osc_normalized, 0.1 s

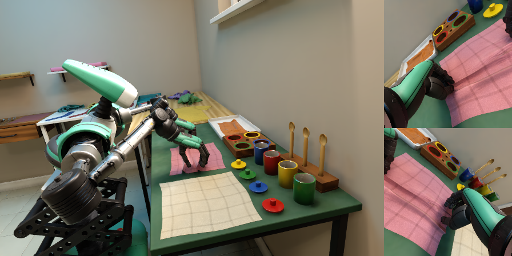R 498 -264 806, 4 1 -100, 100 -4 4, 29, tips 15 25 124, 22 69 126, 4 70 125, -13 71 122, -28 70 110. L 516 -69 794, 2 0 -100, -100 5 -2, 0, tips 16 -34 123, 24 -46 124, 4 -46 124, -12 -47 121, -27 -49 109. Base. Camera 377 -1005 1189, 16 94 -31, 97 -20 -11

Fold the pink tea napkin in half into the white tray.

[0.000, 0.000, 0.000, 0.000, 0.000, 0.000, 0.17, 0.000, 0.000, 0.000, 0.000, 0.000, 0.000, 0.000, 0.000, 0.000, 0.000, 0.000, 0.000, 0.000, 0.013, -0.001, 0.000, 0.000, 0.000, 0.000, 0.000, 0.000, 1.00, 0.000, 0.000, 0.000, 0.000, 0.000, 0.000, 0.000, 0.000, 0.000, 0.000, 0.000, 0.000, 0.000, 0.000, 0.000, 0.000, 0.000, 0.000]
